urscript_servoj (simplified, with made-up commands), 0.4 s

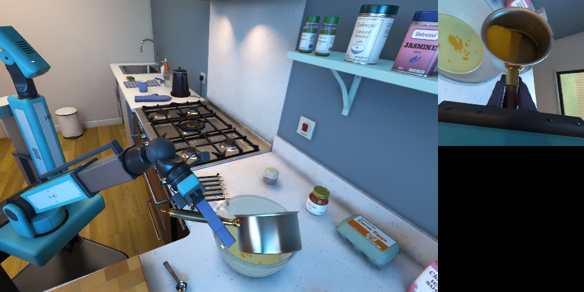R joints 0 122 172 -19 -67 137, 849 -87 182, 79 -31 -54, 28 -60 75, 25. Torso joints 351. Camera 904 -424 627, -23 84 -50, 95 30 6
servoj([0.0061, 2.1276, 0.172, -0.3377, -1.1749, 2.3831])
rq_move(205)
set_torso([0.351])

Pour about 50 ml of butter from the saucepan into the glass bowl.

servoj([-0.0256, 2.1216, 0.156, -0.4439, -1.0913, 2.3753])
rq_move(255)
